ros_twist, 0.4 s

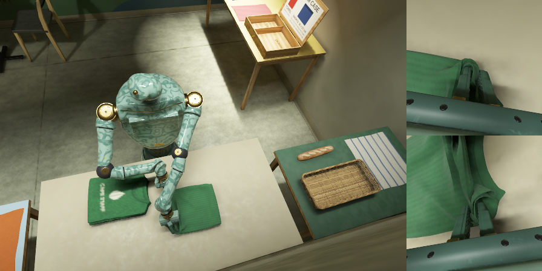R 455 17 836, 58 19 -79, -3 -97 -25, 15. L 675 14 835, 57 20 -79, -2 -97 -26, 14. Base. Camera 904 15 2293, -48 18 -86, 23 97 8

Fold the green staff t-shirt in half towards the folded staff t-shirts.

right_twist: {linear: {x: 0.000, y: -0.013, z: 0.007}, angular: {x: -0.05, y: 0.02, z: 0.02}}
right_gripper: {position: 0.045}
left_twist: {linear: {x: -0.002, y: -0.015, z: 0.004}, angular: {x: -0.04, y: 0.00, z: 0.00}}
left_gripper: {position: 0.044}
cmd_vel: {linear: {x: 0.000, y: 0.000}, angular: {z: 0.000}}
